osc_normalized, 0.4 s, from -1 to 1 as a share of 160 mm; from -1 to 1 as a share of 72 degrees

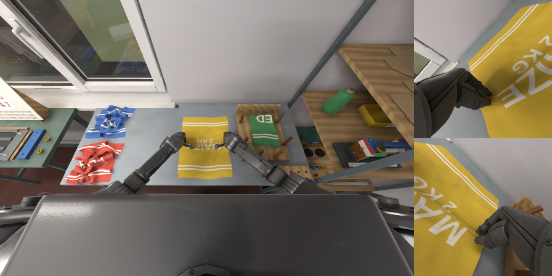R 487 -111 13, 0 0 -100, 100 0 0, 0, tips 12 29 105, 19 40 105, 7 41 105, -8 34 51, -18 33 46. L 485 140 14, 0 0 -100, -100 0 0, 0, tips 11 -29 106, 22 -39 104, 1 -41 106, -8 -34 50, -17 -33 45. Base. Head 0 62. Camera 115 0 761, 47 0 -88, 0 -100 0

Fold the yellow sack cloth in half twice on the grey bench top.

[0.001, -0.002, 0.176, 0.001, -0.027, 0.000, 1.00, 0.000, 0.000, 0.000, 0.000, -0.009, -0.002, 0.000, 0.000, 0.000, 0.001, 0.005, -0.013, -0.002, 0.007, -0.013, 0.005, 0.002, 0.173, -0.001, -0.027, 0.000, 1.00, 0.000, 0.000, 0.000, 0.000, 0.000, 0.000, 0.000, 0.000, 0.000, 0.001, -0.006, -0.009, -0.002, -0.007, -0.007, 0.000, 0.000, 0.000, 0.000, 0.000]
